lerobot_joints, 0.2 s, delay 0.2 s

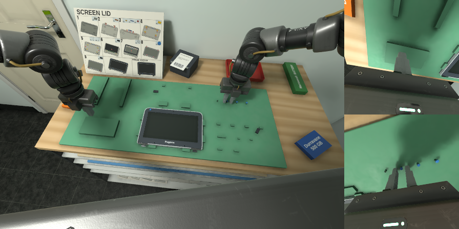R joints 96 36 -126 92 -57 3 -20, 537 -322 34, 0 0 -100, -23 -97 0, 20. L joints 103 32 -127 104 -58 4 -35, 512 273 84, 0 0 -100, -23 -97 0, 0. Torso joints 807. Base. Head -7 58. Camera 119 -9 629, 53 -7 -85, -13 -99 0
{"right_j1.pos": 95.5, "right_j2.pos": 35.5, "right_j3.pos": -126.2, "right_j4.pos": 92.3, "right_j5.pos": -56.8, "right_j6.pos": 3.0, "right_j7.pos": -20.4, "right_grip.pos": 18, "left_j1.pos": 103.0, "left_j2.pos": 32.3, "left_j3.pos": -127.2, "left_j4.pos": 103.6, "left_j5.pos": -58.3, "left_j6.pos": 3.9, "left_j7.pos": -34.5, "left_grip.pos": 0, "t1.pos": 807.0, "forward.pos": 0.0, "left.pos": 0.0, "turn_left.pos": 0.0, "pan.pos": -7.2, "tilt.pos": 57.7}

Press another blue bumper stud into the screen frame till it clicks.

{"right_j1.pos": 95.5, "right_j2.pos": 35.5, "right_j3.pos": -126.2, "right_j4.pos": 92.3, "right_j5.pos": -56.8, "right_j6.pos": 3.0, "right_j7.pos": -20.3, "right_grip.pos": 0, "left_j1.pos": 103.0, "left_j2.pos": 32.3, "left_j3.pos": -127.2, "left_j4.pos": 103.6, "left_j5.pos": -58.3, "left_j6.pos": 3.9, "left_j7.pos": -34.5, "left_grip.pos": 0, "t1.pos": 806.9, "forward.pos": 0.0, "left.pos": 0.0, "turn_left.pos": 0.0, "pan.pos": -7.0, "tilt.pos": 57.7}
